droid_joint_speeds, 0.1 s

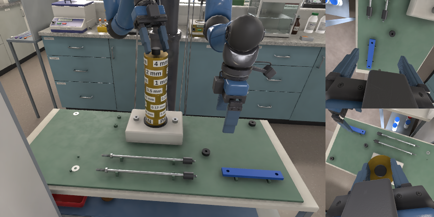R joints -36 2 134 -2 -100 2, 426 32 345, 48 32 -82, 55 -83 0, 50. L joints 3 24 84 0 -108 -90, 573 246 213, 0 0 -100, -100 -6 0, 94. Torso joints 845. Base. Camera 1058 124 547, -83 -9 -56, -12 99 2

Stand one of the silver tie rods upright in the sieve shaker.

[0.00, 0.12, 0.08, 0.00, -0.21, -0.01, 0.47, 0.00, 0.00, -0.01, 0.00, 0.00, 0.00, 0.00, 0.001, 0.000, 0.000, 0.00]
